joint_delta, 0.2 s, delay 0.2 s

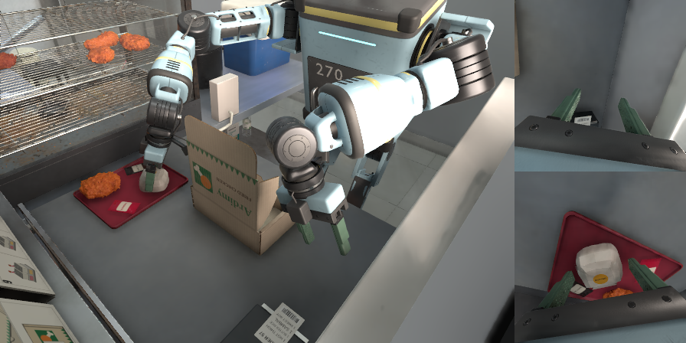R joints 107 29 -117 69 -97 66 -86, 619 -286 42, 18 -21 -96, 75 66 0, 98. L joints 121 15 -126 58 -77 91 -145, 599 259 171, -10 41 -91, 5 91 41, 68. Torso joints 476. Base. Camera 979 409 630, -60 -51 -61, -66 75 3

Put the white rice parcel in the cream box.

R483494497486492485499500 L499500500500500500500500
